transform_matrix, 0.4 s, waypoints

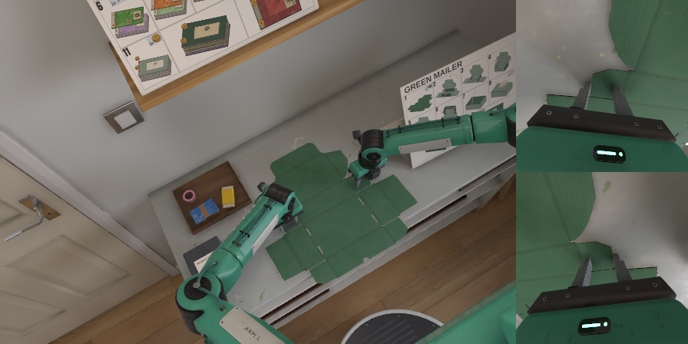R 613 -166 15, 0 6 -100, 0 -100 -6, 41. L 611 128 14, 0 -5 -100, 1 -100 5, 42. Base. Camera 181 282 1186, 48 -12 -87, -47 -87 -14
right matrix: 1.000 0.000 0.000 0.613 0.000 -0.998 0.059 -0.166 0.000 -0.059 -0.998 0.015; gripper: 0.041
left matrix: 1.000 0.010 -0.003 0.611 0.010 -0.999 -0.052 0.128 -0.003 0.052 -0.999 0.014; gripper: 0.042
base: 0.000 0.000 0.000

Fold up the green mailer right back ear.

right matrix: 1.000 0.001 -0.003 0.611 0.002 -0.997 0.073 -0.160 -0.003 -0.073 -0.997 0.030; gripper: 0.039
left matrix: 1.000 0.006 -0.005 0.609 0.006 -0.998 -0.064 0.121 -0.005 0.064 -0.998 0.029; gripper: 0.040
